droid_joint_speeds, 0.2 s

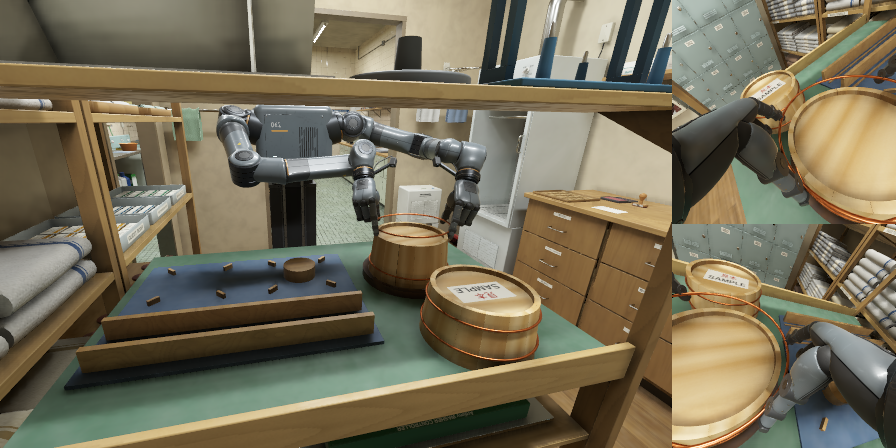R joints 66 5 -74 91 26 -101 122, 510 186 949, 9 22 -97, 88 -47 -2, 73, tips 16 -18 119, 29 107 123, 6 36 72, -12 33 68. L joints 17 74 -16 100 88 -56 5, 585 376 955, -8 -24 -97, -96 27 2, 71, tips 16 16 121, 29 -107 123, 6 -36 72, -12 -33 68. Torso joints 666. Base. Camera 1291 -102 1227, -93 21 -32, 21 98 1

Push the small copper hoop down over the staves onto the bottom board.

[0.01, -0.02, -0.01, -0.04, 0.01, 0.02, 0.00, 0.40, 0.000, 0.000, 0.000, 0.000, 0.000, 0.000, 0.000, 0.000, 0.000, 0.000, 0.000, 0.000, 0.01, -0.01, -0.01, -0.02, 0.00, 0.00, -0.02, 0.42, 0.000, 0.000, 0.000, 0.000, 0.000, 0.000, 0.000, 0.000, 0.000, 0.000, 0.000, 0.000, 0.002, 0.000, 0.000, 0.00]
